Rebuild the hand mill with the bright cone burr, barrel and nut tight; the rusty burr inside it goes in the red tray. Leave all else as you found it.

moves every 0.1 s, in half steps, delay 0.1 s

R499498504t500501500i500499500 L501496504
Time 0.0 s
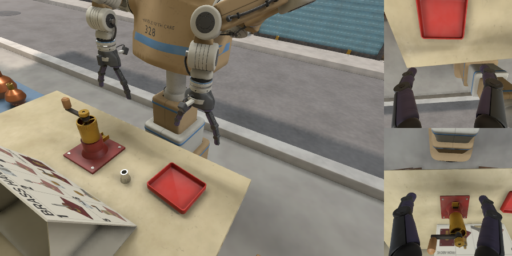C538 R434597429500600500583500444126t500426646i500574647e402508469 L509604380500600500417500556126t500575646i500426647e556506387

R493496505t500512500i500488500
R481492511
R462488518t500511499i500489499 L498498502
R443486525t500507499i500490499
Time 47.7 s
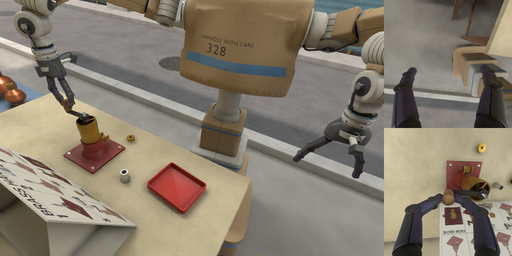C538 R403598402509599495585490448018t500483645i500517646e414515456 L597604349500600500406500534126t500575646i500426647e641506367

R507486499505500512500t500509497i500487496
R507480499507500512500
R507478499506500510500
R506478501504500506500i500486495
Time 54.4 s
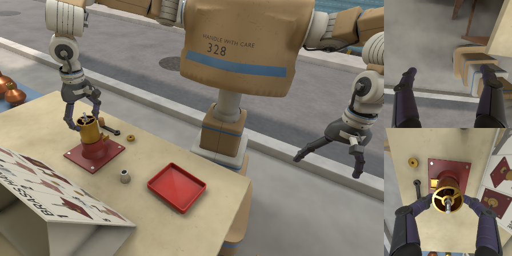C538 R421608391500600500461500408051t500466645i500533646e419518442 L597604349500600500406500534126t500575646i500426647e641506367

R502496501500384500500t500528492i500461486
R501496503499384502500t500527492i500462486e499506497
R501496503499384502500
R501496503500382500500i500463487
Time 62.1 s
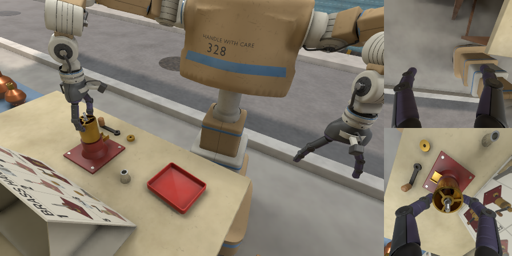C538 R421607391500600500511500401051t500465646i500533646e419517441 L597604349500600500406500534126t500575646i500426647e641506367

R501496503500378500500t500523494i500468490
R501496503500378500500e499508497
R501496503500378500500
R501496503500378500500
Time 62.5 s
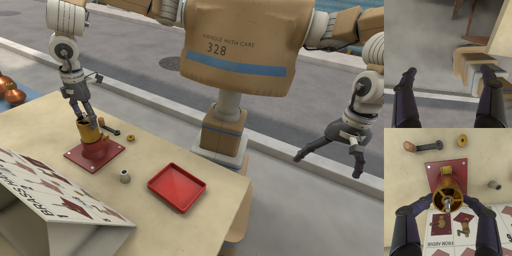C538 R421607391500600500584500446051t500466646i500533647e419516441 L598604349500600500406500534126t500575646i500426647e641506367

R501496503499380502500e504496495
R501496503499378502500e499508497
R501496503500376500500
R499496502500376500500
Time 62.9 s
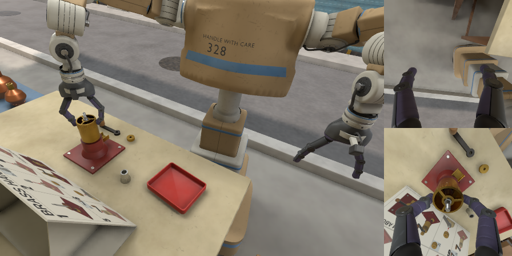C538 R421607391500600500595500531051t500466646i500534647e419516441 L598604349500600500406500534126t500575646i500426647e641506367

R499496502500376500500t500521494e504496495
R501496503500378500500
R501496503500380500500e502502496
R499496502499378502500
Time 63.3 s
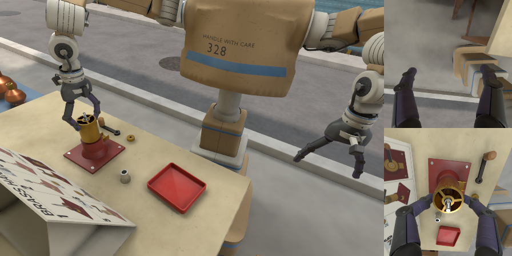C538 R421607391500600500536500593051t500466646i500534647e420516441 L598604349500600500406500534126t500575646i500426647e641506367

R499496502499376502500e500506496
R499496502500376500500
R499496502500376500500e502502496
R500496500498378499500
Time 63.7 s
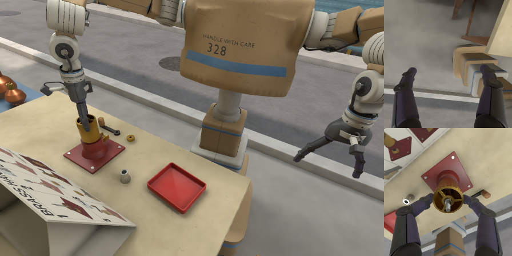C538 R421607391500600500450500587051t500466646i500534647e419516441 L598604349500600500406500534126t500575646i500426647e641506367

R500496500498376499500e502502496
R500496500500376500500
R500496500500384500500
R502496501500428500500
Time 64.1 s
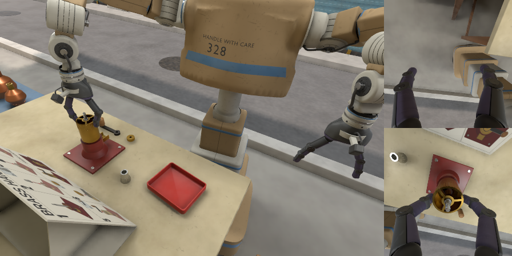C538 R421607391500600500401500516051t500466646i500533647e420516441 L597604349500600500406500534126t500575646i500426647e641506367

R502496501498470499500
hold
hold
R502496501500502500500t500516496i500476493
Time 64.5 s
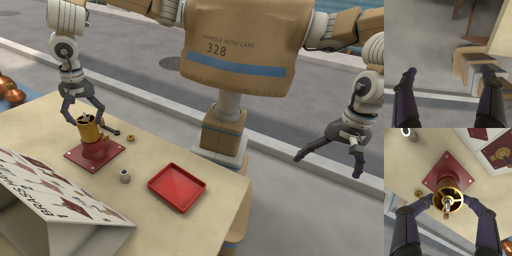C538 R421607391500600500401500483051t500465646i500533647e420514441 L597604349500600500406500534126t500575646i500426647e641506367

R502496501500504500500t500506499i500492499
R502496501500518500500t500499500i500501500
R502498501500536500500t500497500i500503500
R502498501500570500500t500495500i500505500
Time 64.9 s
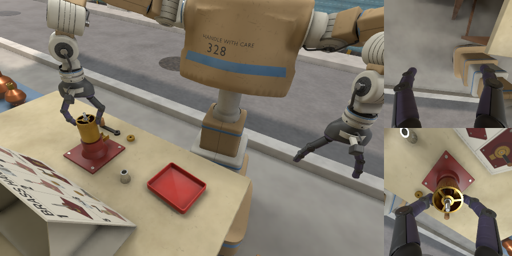C538 R421607391500600500401500488054t500464646i500534647e420515441 L597604349500600500406500534126t500575646i500426647e641506367

R501498503500602500500t500495500i500505500
R501496503500620500500t500498500i500504500
R501498503500620500500i500502500
R501498503500620500500
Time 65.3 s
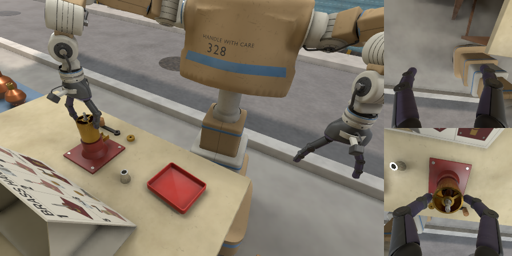C538 R421607391500600500414500551064t500459646i500539647e419517442 L597604349500600500406500534126t500575646i500426647e641506367

R501498503500620500500
R503496504500620500500i500499500e503500495
R503496504500618500500
R502496501500620500500e505494494
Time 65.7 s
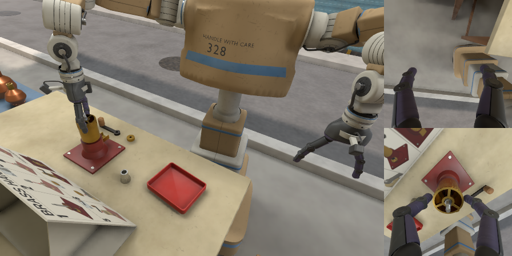C538 R421607391500600500473500596064t500460646i500540647e418520442 L597604349500600500406500534126t500575646i500426647e641506367

R501498503500620500500
R501496503500620500500
R501498503500620500500e503500495
R501498503500620500500
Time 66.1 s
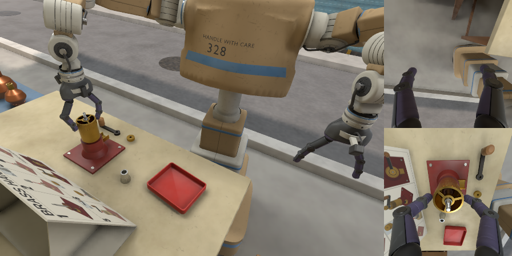C538 R421607391500600500565500576063t500460646i500539647e418521442 L597604349500600500406500534126t500575646i500426647e641506367

R504498502500620500500e506494492
R501498503500620500500
R501496503500620500500e503502495
R501498503500618500500e503500495
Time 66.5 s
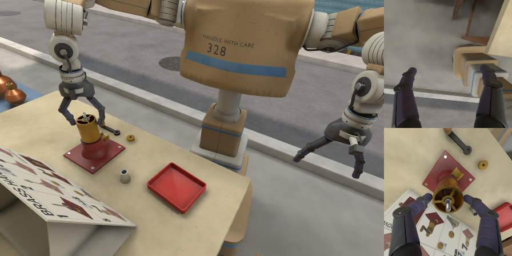C538 R421607391500600500600500499063t500460646i500539647e418520442 L597604349500600500406500534126t500575646i500426647e641506367

R501498503500620500500
R501496503500618500500e503500495
R501496503498620499500
R502496501498618499500e503500495
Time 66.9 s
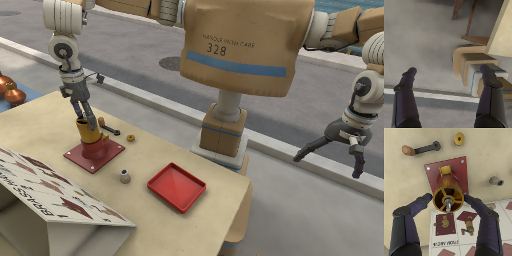C538 R421607391500600500564500423063t500460646i500539647e418520442 L597604349500600500406500534126t500575646i500426647e641506367

R501498503500620500500e505494494
R502498501500620500500
R503498504500618500500e502500496
R501498503498620499500
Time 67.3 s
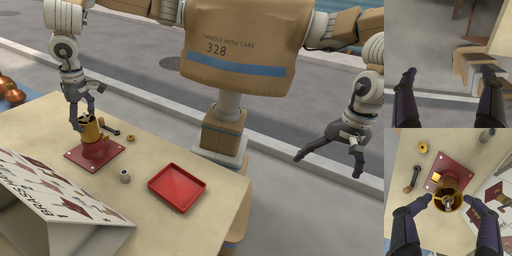C538 R421607391500600500494500400063t500460646i500539647e418520442 L597604349500600500406500534126t500575646i500426647e641506367

R501496503498612499500
R501498503500570500500e503504495
R501498503500530500500
R504496502
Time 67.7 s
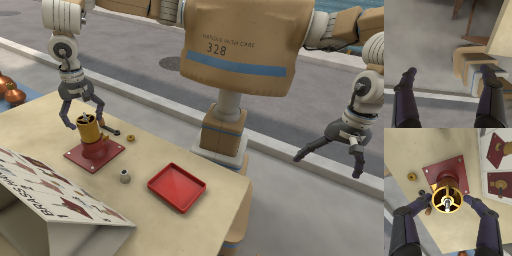C538 R421607391500600500422500438063t500460646i500539647e418521442 L597604349500600500406500534126t500575646i500426647e641506367

hold
Rt500505500i500495500
hold
Rt500505500i500495500
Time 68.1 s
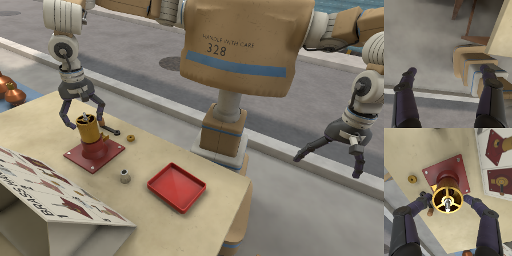C538 R421607391500600500420500440062t500460646i500539647e418521442 L597604349500600500406500534126t500575646i500426647e641506367

Rt500501500i500495500
Rt500505499i500493498
Rt500514497i500480495
Rt500522494i500469490
Rt500523494i500468490
R501496503500492500500t500524494i500467489
R501496503500450500500
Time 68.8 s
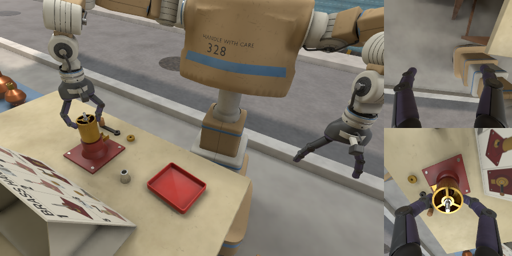C538 R421607391500600500420500440051t500465645i500533646e418521442 L597604349500600500406500534126t500575646i500426647e641506367

R501496503500404500500
R501496503500382500500
R499496502499378502500e509484491
R499496502499376502500
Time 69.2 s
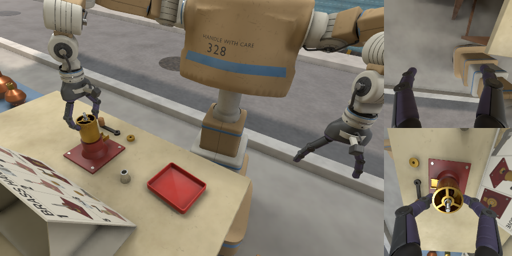C538 R421607391500600500464500407051t500466646i500533646e418520442 L597604349500600500406500534126t500575646i500426647e641506367

R501496503500378500500
R499496502500378500500
R500496500500378500500
R500496500499376502500
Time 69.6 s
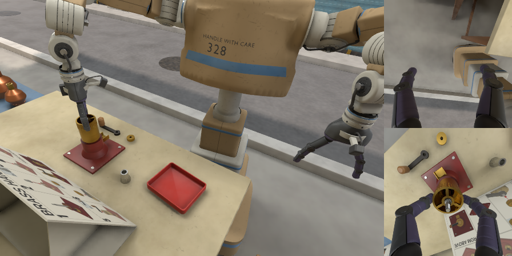C538 R421607391500600500551500414051t500466646i500534646e419517442 L598604349500600500406500534126t500575646i500426647e641506367

R500496500499374502500e503502495
R500496500500376500500
R500496500500378500500e502502496
R502496501500376500500
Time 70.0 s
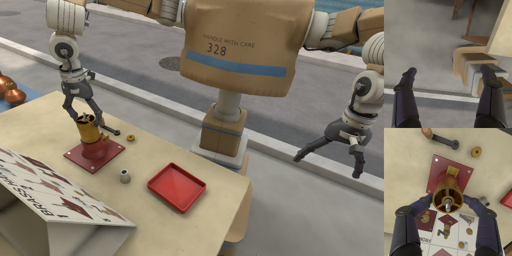C538 R421607391500600500599500485051t500466646i500534646e420516441 L597604349500600500406500534126t500575646i500426647e641506367

R502496501500374500500e499506497
R502496501500376500500
R502496501498374499500e501502498
R502496501497374501500
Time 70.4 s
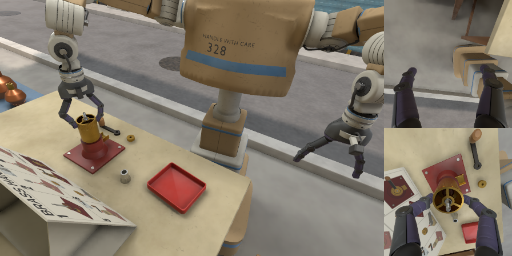C538 R421607391500600500574500567051t500466646i500534646e419516441 L597604349500600500406500534126t500575646i500426647e641506367

R502496501499376502500e502502496
R502496501500376500500
R502496501500376500500e500506496
R501496503500376500500
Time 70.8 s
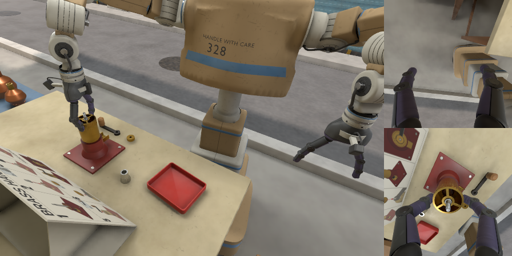C538 R421607391500600500494500600051t500466646i500534646e420516441 L597604349500600500406500534126t500575646i500426647e641506367

R501496503500376500500e502500496
R501496503500376500500
R501496503500376500500
R501496503500378500500e502502496
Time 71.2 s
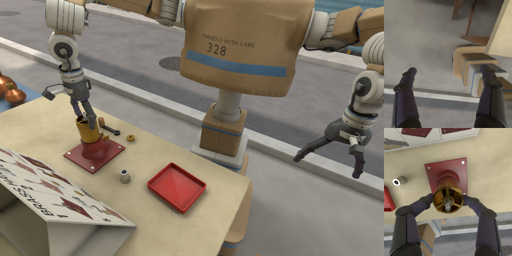C538 R421607391500600500418500557051t500466646i500534646e420515441 L597604349500600500406500534126t500575646i500426647e641506367

R501496503500384500500
R501496503500426500500
hold
hold
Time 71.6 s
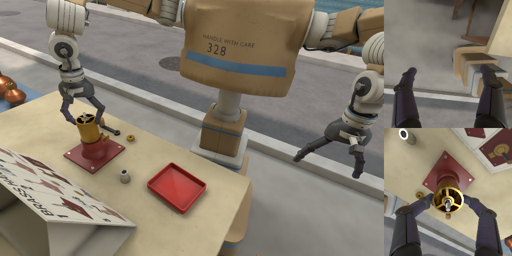C538 R421606391500600500401500486051t500466646i500534646e420515441 L597604349500600500406500534126t500575646i500426647e641506367

hold
Rt500512497i500482496
R501496503498502499500t500501500i500499500
R501496503498516499500t500498500i500502500
R501496503500536500500t500496500i500504500
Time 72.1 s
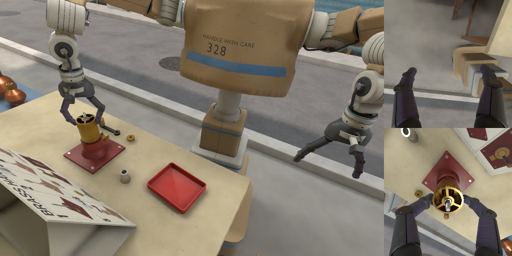C538 R421606391500600500401500484053t500465646i500534646e420515441 L597604349500600500406500534126t500575646i500426647e641506367

R501498503500572500500t500496500i500504500
R502498501500602500500
R501498503500618500500
R501496503500624500500
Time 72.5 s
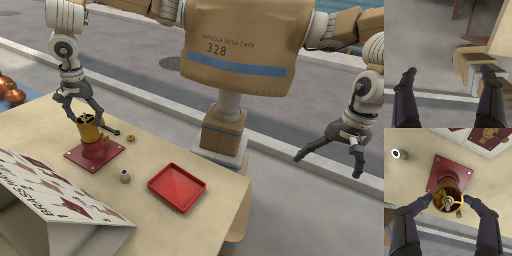C538 R421606391500600500402500521060t500461646i500538647e419517442 L597604349500600500406500534126t500575646i500426647e641506367

R501498503500624500500
R502498501500624500500e504502493
R501498503500620500500
R501496503500620500500
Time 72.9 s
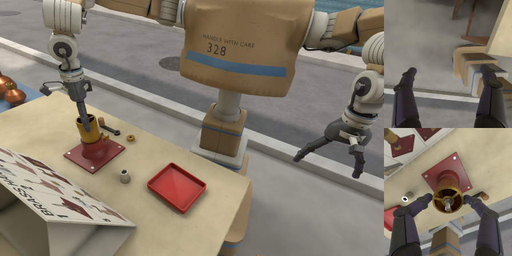C538 R421607391500600500465500594062t500460646i500539647e418519442 L597604349500600500406500534126t500575646i500426647e641506367

R501498503500622500500e503500493
R502498501500616500500
R504496502500572500500
R501496503500528500500
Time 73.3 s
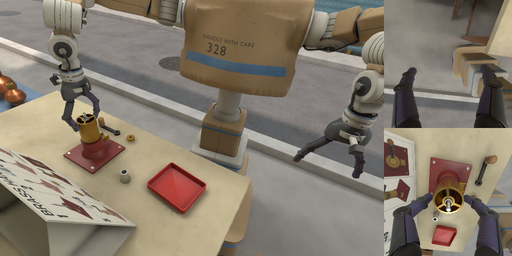C538 R421606391500600500548500588062t500460646i500539647e418520442 L597604349500600500406500534126t500575646i500426647e641506367

hold
R501498503
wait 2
Rt500505500i500495500
hold
